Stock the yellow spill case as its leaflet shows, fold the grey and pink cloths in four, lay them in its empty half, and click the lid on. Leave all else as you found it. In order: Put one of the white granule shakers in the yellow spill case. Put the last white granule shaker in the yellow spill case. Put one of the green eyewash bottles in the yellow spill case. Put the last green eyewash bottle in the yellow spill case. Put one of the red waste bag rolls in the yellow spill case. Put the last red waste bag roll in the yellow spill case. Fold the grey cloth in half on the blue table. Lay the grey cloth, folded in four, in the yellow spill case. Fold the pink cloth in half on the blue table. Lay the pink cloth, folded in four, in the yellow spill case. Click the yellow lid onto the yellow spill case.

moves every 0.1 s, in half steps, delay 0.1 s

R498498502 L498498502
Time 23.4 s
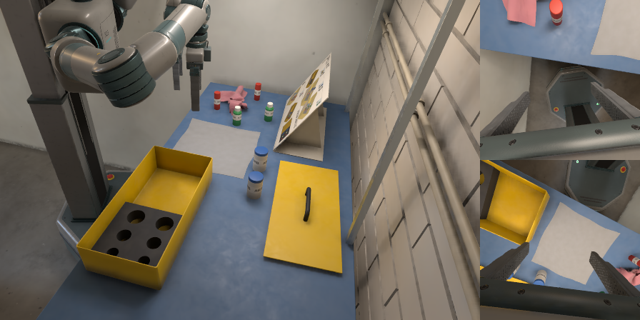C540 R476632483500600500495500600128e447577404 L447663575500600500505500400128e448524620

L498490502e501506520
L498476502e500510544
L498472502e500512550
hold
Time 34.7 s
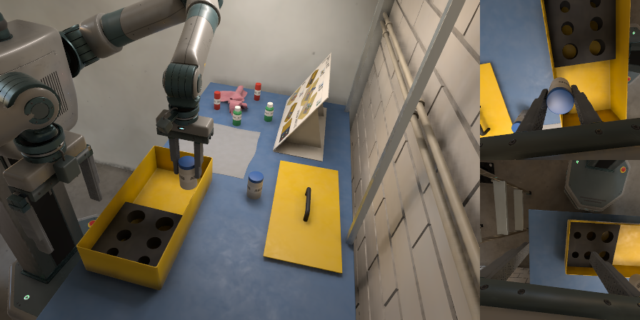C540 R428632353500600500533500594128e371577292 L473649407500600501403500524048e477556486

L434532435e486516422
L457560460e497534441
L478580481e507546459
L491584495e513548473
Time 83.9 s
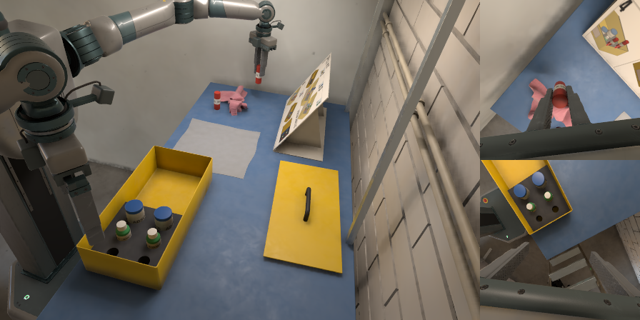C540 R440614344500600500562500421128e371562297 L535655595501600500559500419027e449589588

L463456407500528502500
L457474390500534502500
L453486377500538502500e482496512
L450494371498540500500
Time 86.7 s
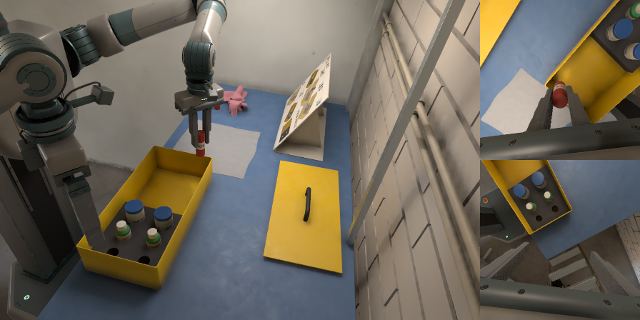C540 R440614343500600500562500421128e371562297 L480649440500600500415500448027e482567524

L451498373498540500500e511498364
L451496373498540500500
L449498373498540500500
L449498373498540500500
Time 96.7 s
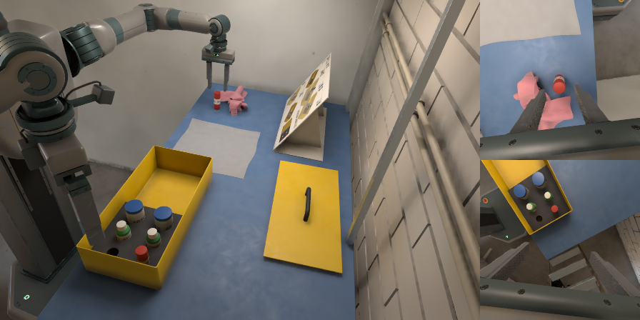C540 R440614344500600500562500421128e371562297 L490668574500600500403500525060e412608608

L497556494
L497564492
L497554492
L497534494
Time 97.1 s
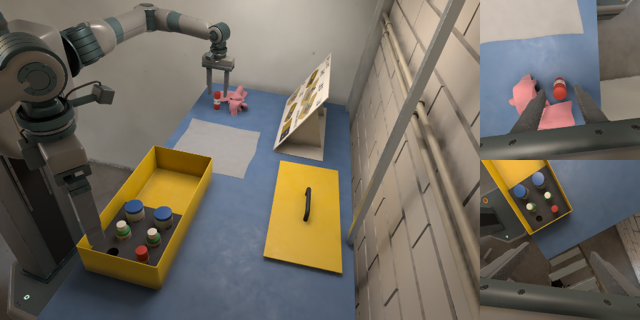C540 R440614344500600500562500421128e371562297 L490678573500600500403500525060e412608608

L498514498
L498504500
hold
L498498500500500500462
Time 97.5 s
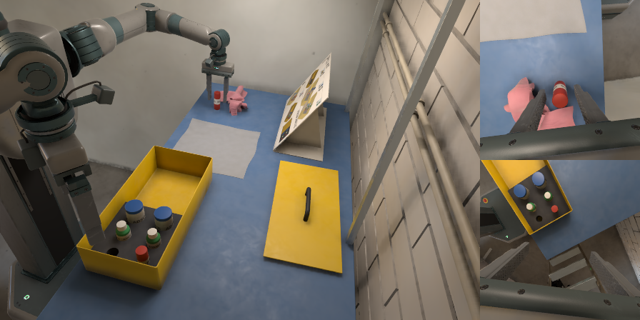C540 R440614344500600500562500421128e371562297 L490682573500600500403500525060e413608608

hold
hold
hold
hold
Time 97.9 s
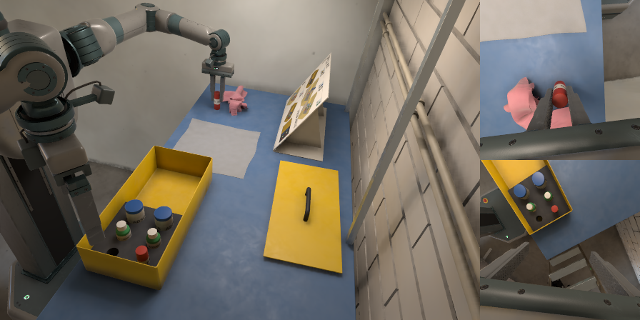C540 R440614344500600500562500421128e371562297 L490682573500600500403500525027e413608608

hold
R492506483 L498472498
R487516462 L498444498
R480528435 L496408498
R476534418e455536476 L495386493
R477532423 L492380485
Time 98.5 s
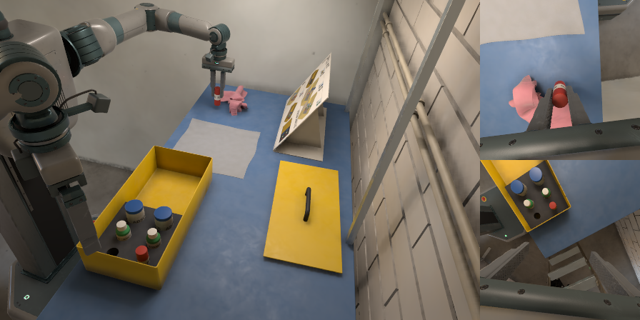C540 R439617337500600500562500421128e365567293 L490672573500600500403500525027e412607608

R481524439 L490390470
R488514464 L484412452
L478434433
L471458410
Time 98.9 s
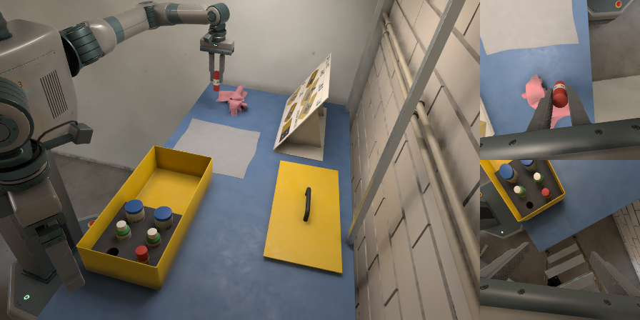C540 R436621327500600500562500421128e360571291 L488654567500600500403500525027e416604607

L467474391
L461488376
L460494370
L458498368
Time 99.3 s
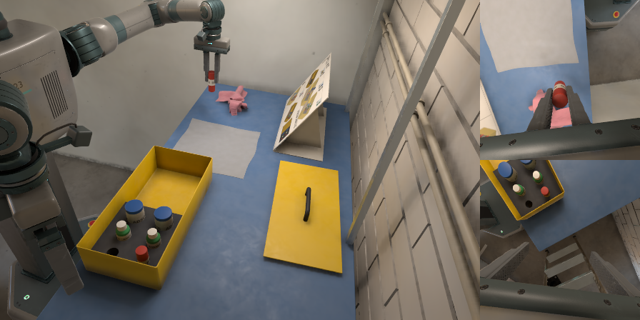C540 R436621327500600500562500421128e360571291 L483649548500600501403500525027e424600604

L460498366e571458461
L458498366
L458496366
L458496366
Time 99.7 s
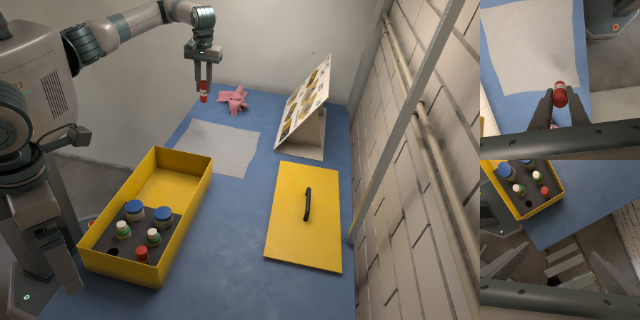C540 R436621327500600500562500421128e360571291 L476649525500600501403500525027e438592597

L458498366
L458498366e598446412
L458498366e598442397
L458498366e595440387
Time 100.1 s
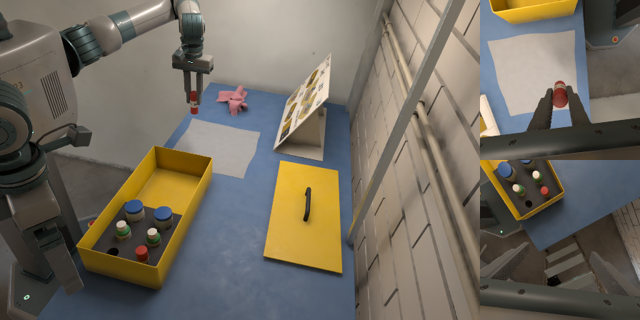C540 R436622327500600500562500421128e360571291 L470649502500600501403500525027e455583582

L460498366
L458498366
L458498366
L458498366e569460351
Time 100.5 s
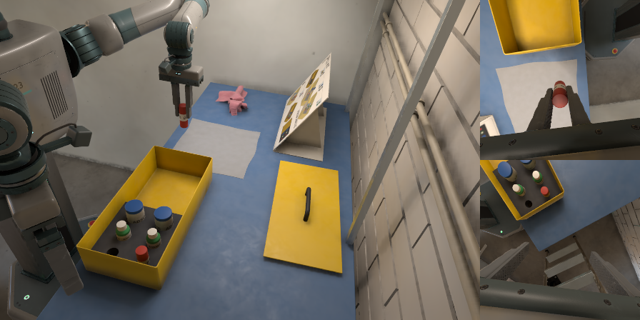C540 R436622326500600500562500421128e360571291 L463649479500600501403500525027e471574559

L460498366e558460346
L460498366
L460498366
L460498366
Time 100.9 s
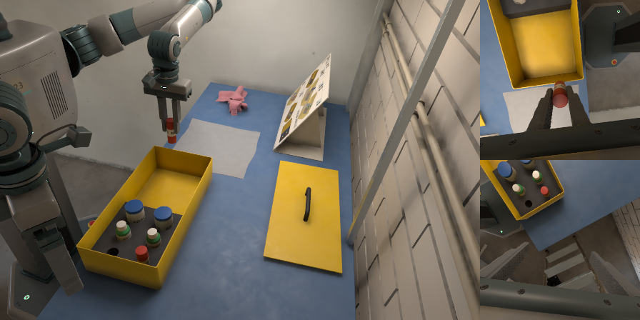C540 R436622326500600500562500421128e360571291 L457649455500600501403500525027e480567531

L460498368e517482347
L460498370
L460498370
L460498370
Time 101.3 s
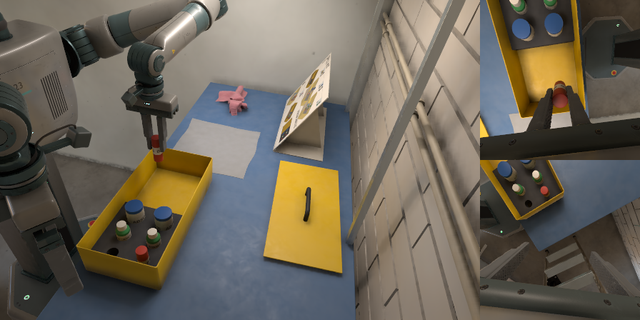C540 R436622326500600500562500421128e360571291 L450649432500600501403499525027e482564504

L460496370e483496361
L460498370e477498366
L460498370e470502369
L460498372e466508373
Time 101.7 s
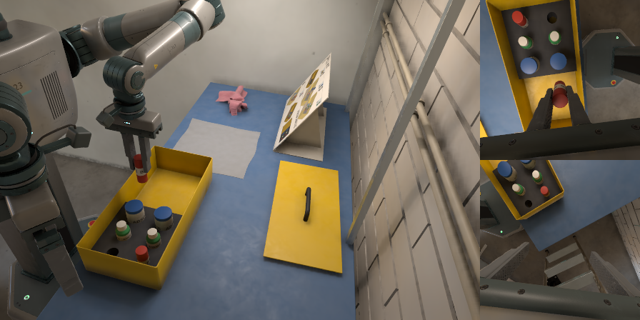C540 R436622326500600500562500421128e360571291 L444648408500600501403499525027e479563480

L460498372e459512376
L462496372e454514381
L463500374e450518385
L467514391
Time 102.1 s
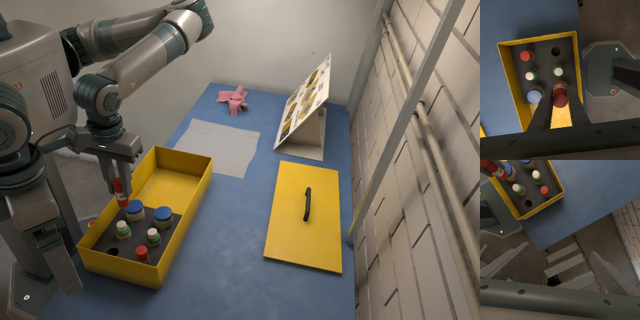C540 R436622326500600500562500421128e360571291 L437648385499600501403499525027e471565458

L474534416
L484562450
R500498504 L493582475
L499584492e502550480
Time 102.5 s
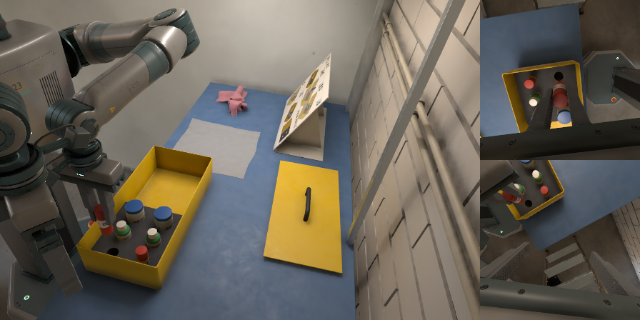C540 R436622326501600500562500421128e360570291 L433656371500600501403499525027e467572446

L500572500
L500544502
L498520504
hold
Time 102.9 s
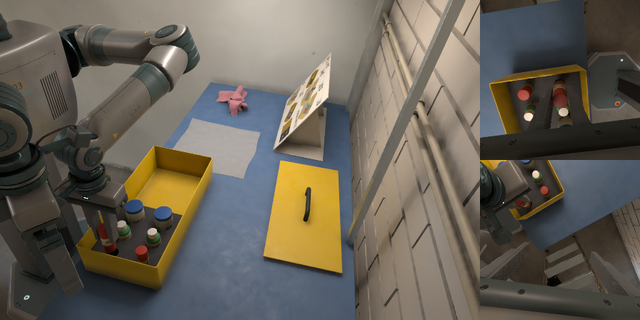C540 R436622326500600500562500421128e360571291 L433667370500600500403500525027e467577445

hold
hold
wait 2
L500498504
L499498506
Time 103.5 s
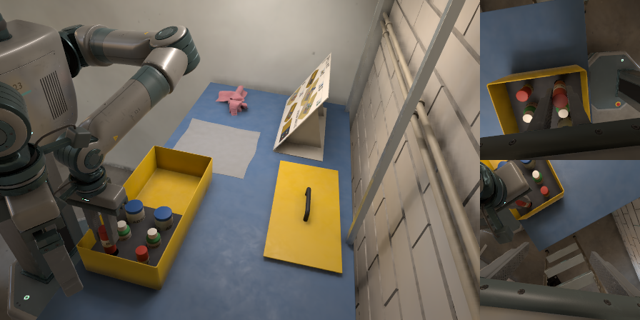C540 R436622326501600500562500421128e360571291 L433668370500600500403500525027e467578445

hold
hold
hold
L500510502
L500522502
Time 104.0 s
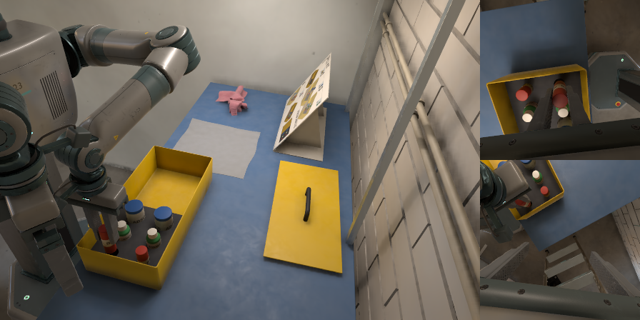C540 R436622326500600500562500421128e360571291 L433668371500600500403500525027e467578445

L500538502
L500546502
L500552504
L500552504
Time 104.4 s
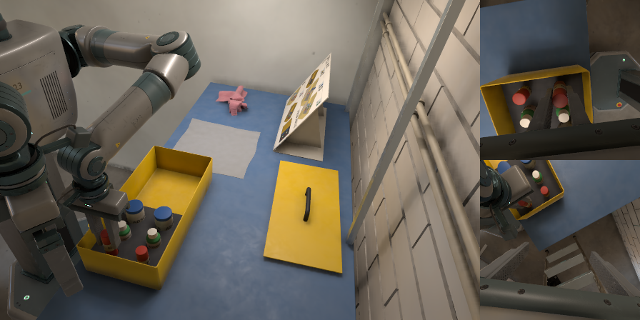C540 R436622326501600500562500421128e360571291 L433675371500600501403499525027e468583444

L500536502
hold
hold
hold
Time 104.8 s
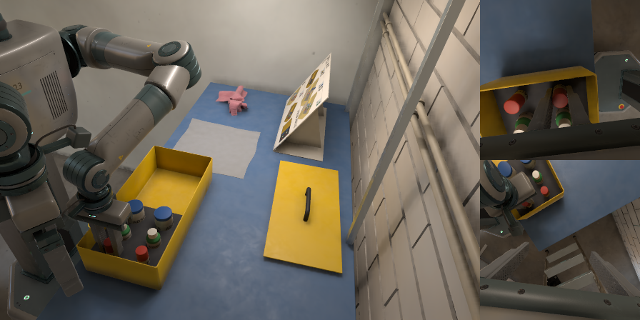C540 R436622326501600500562500421128e360570291 L433681371500600500403500525027e468586443

L498498504498500500513
hold
hold
hold
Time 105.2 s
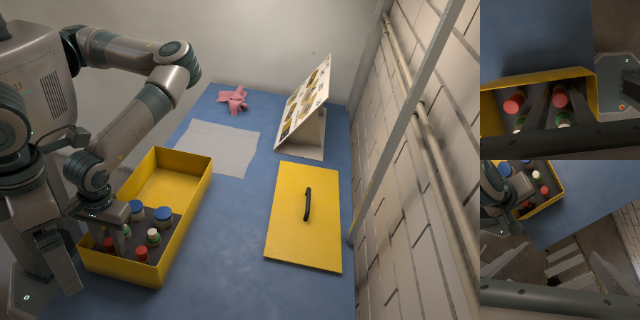C540 R436622326501600500562500421128e360571291 L433681371500600500403500525040e469586444

L500494502
L500476502e495486495
L500450502e494466501
L498416502
L498396502
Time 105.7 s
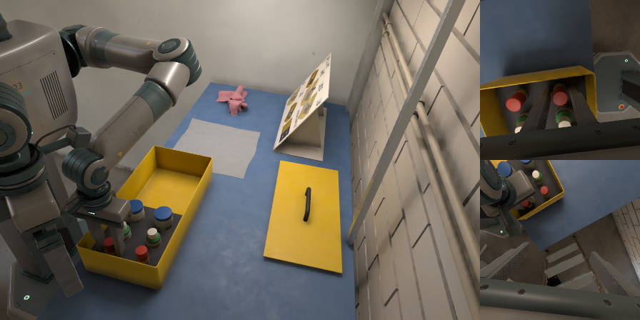C540 R436622326500600500562500421128e360571291 L433676371500600500403500525040e468581445

L498398502
L498418504
L498450504
hold
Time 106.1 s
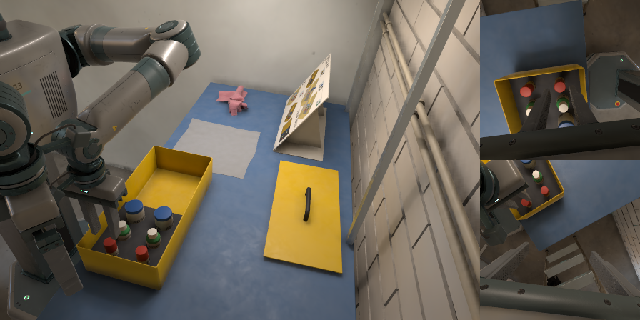C540 R436622326501600500562500421128e360571291 L433660371500600499403500525040e467573447

hold
L500498502
hold
B500500501
B498502510
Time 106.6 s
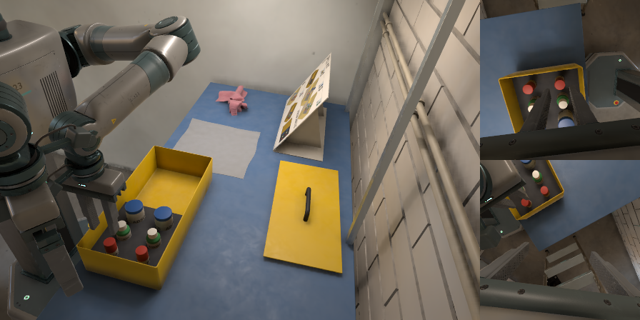C540 R436622326500600500562500421128e360571291 L433658371500600500403500525040e467573447

B495505526
B492507543
B490509556
B489511562
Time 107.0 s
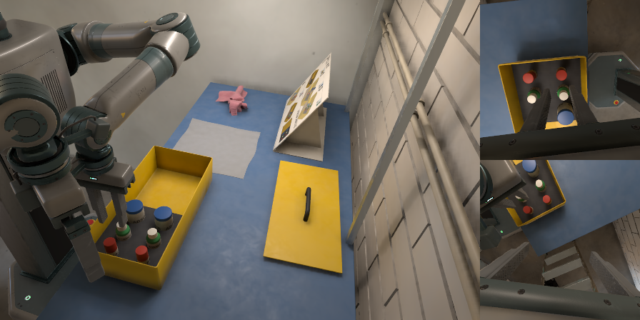C540 R446622338501600500569500427128e377570298 L439658382500600500401500515040e465572465

B490511561
B491509553
B493507540
R497500496500500500500 B496504523
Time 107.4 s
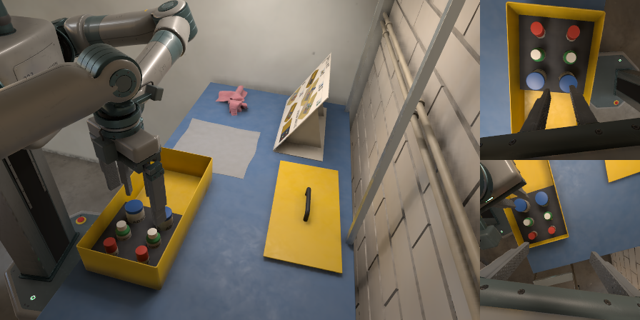C540 R462622363500600500580500440128e399571310 L447658405500600499400500498040e460573489

hold
hold
hold
hold
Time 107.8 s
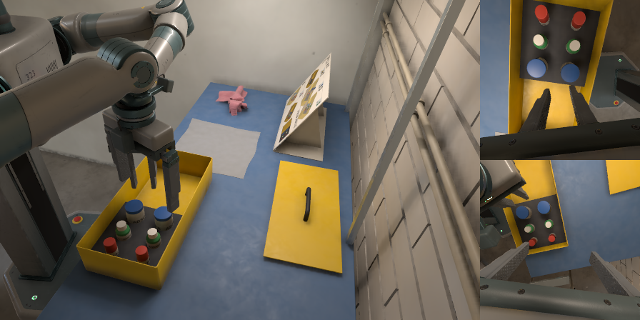C540 R463622365500600500582500442128e401571311 L448658407500600500400500496040e459573490

hold
hold
hold
R498498502
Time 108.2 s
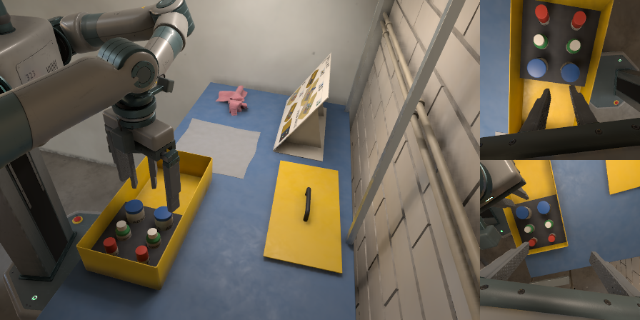C540 R464622366500600500582500442128e401571311 L448658408500600500400500496040e459573491

hold
hold
hold
L513500522500502500512
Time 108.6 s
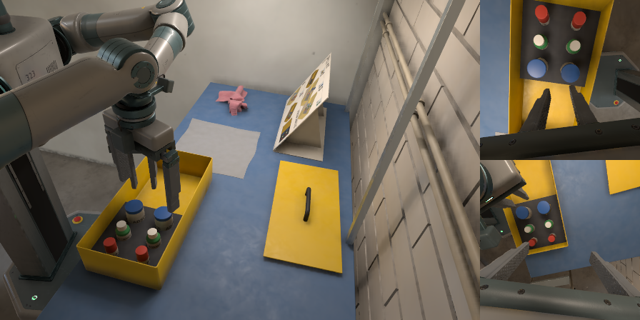C540 R463622366500600500582500442128e401570311 L448658408500600500400500496040e459573491

L531502544
L553506575500506500500
L569508595500508500500
L579510609500508502500e525516608
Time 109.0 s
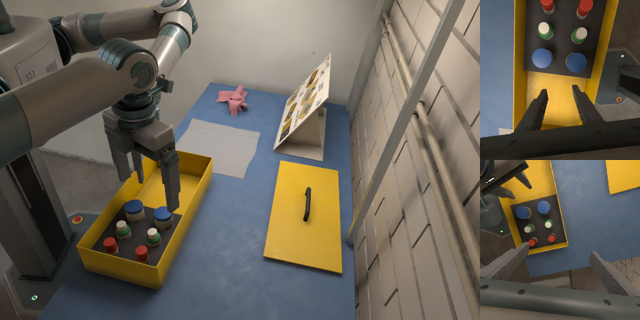C540 R463622366500600500582500442128e401570311 L456659418500600500400500499052e462574502

L581510613500508502500e519512607
L583508613502508500500
R500500504500500500460 L581508613502508500500
R509508521500498500460 L583508613502508500500
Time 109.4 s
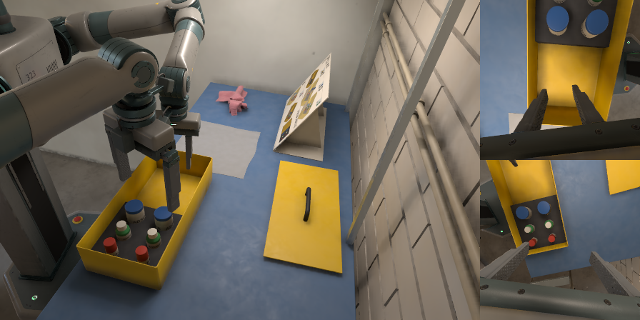C540 R464622366500600500582500442108e401571311 L470661437499600500400499504052e465576521

R523518543500496500460 L583510613500508500500
R539532573500492500464 L583510613500508500500e496518592
R551544595500490500500 L583510613500508500500e493516584
R557550608500490502500 L581510613502508500500e492520576
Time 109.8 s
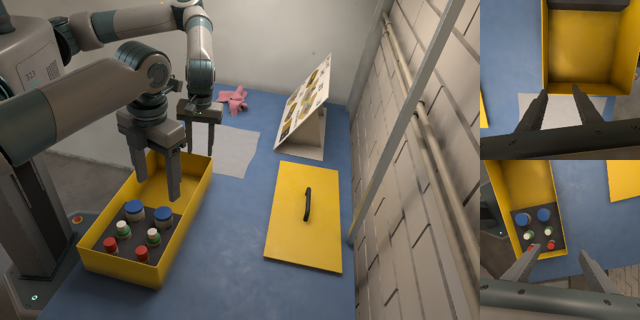C540 R470627376500600500584500445052e410570316 L485663457498600500400498509052e464580538

R559552610500490502500 L581510613502508500500e491522573
R560552612500488500500 L581510613502508500500e490522567
R560554612502488500500 L583510611500508500500e488520561
R560554612502488498500 L583508611500508500500
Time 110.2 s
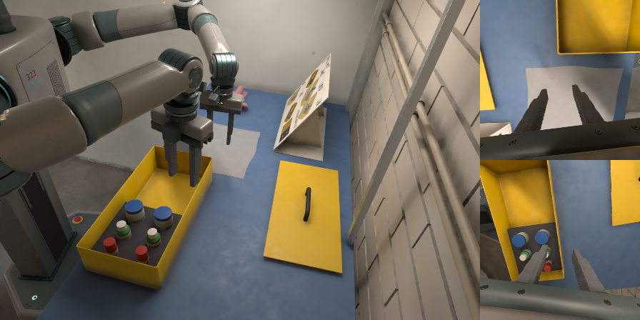C540 R480636396498600500587501451052e427569330 L499665477497600500401497514052e462583551

R560554612502488500500 L581508611500508500500
R562552615502488500500 L581508613500508500500
R562552613502488500500e582524605 L581510613500508500500e494522532
R562552613502490498500 L583510613502508500500
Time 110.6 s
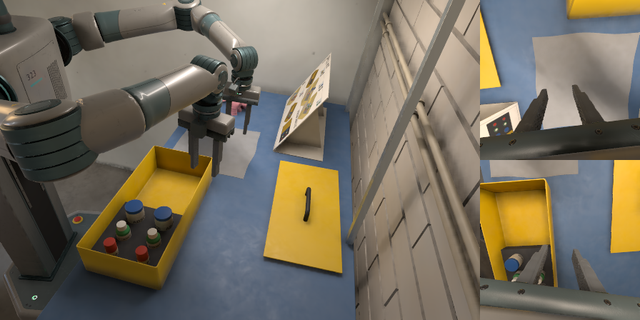C540 R491646415497600500591503458052e442573347 L514667496496600500402496519052e460587560

R561554610500490498500 L581508611502508498500
R561554610500488498500 L581508609502508498500
R561552610502488500500 L577508606500508498500
R561552610502488500500 L565508591500508500500
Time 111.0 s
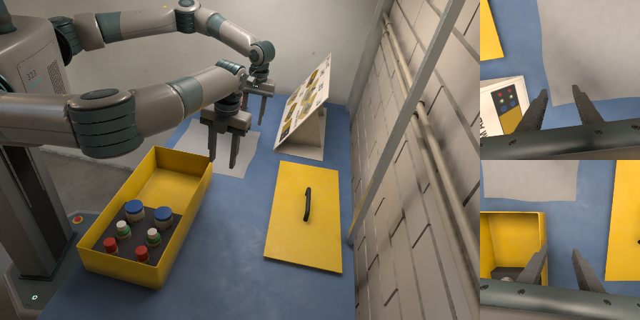C540 R502656435496600500593503464052e454579367 L528669516496600500403496524052e460591562

R561552610502488498500 L550506569e509514479
R561552608500488498500 L528502538502504498500e508510481
R559550604502490498500 L512496516e506502485
R549542589502492498500
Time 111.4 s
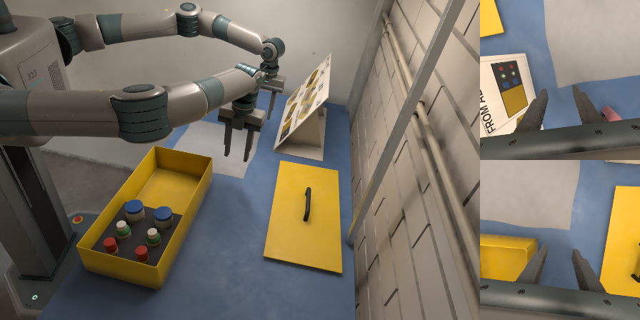C540 R513665454496600500595504471052e461587389 L535670525496600501404496527052e460593561

R538532567502494498500
R522518537500496498500
hold
L496498498
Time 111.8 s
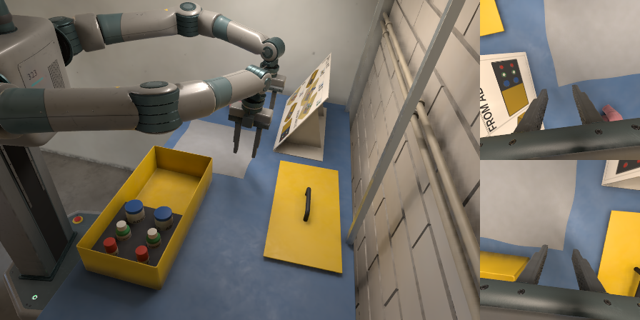C540 R518670464495600501596505473052e462592402 L535670525496600501404496527052e460592561

hold
hold
hold
hold
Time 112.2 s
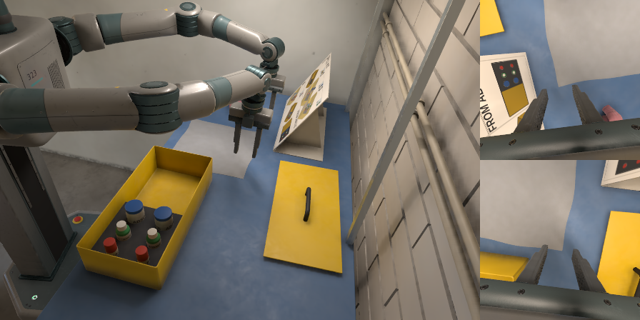C540 R518670464496600501596504473052e462592401 L535670525496600501404496527052e460592561

L498496498
R499496494 L499496496
hold
L497498496
hold
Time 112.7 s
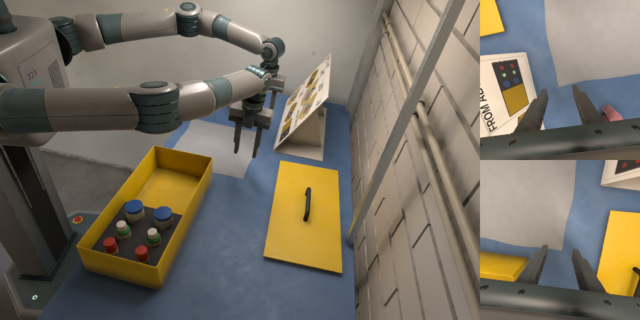C540 R518670463496600501596504473052e462592401 L535670525496600501404496527052e461592561

hold
hold
R494522497500498500500 L492520497
R490548497 L487546494500498500500
R489574495 L483572494
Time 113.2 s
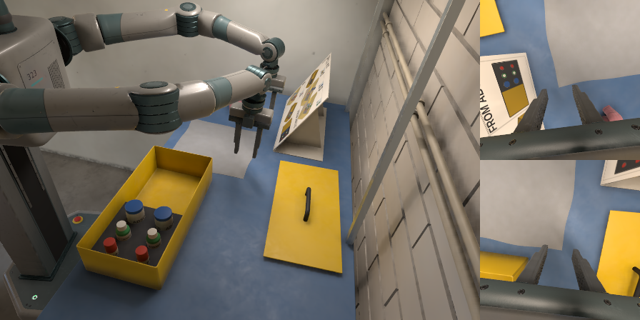C540 R518672463496600501596504474052e462594401 L535672525496600501404496526052e461594561

R491586495500498500500 L485582494
R492582497 L489580495e505544489
R492574497 L492572497
R496552498 L494552497
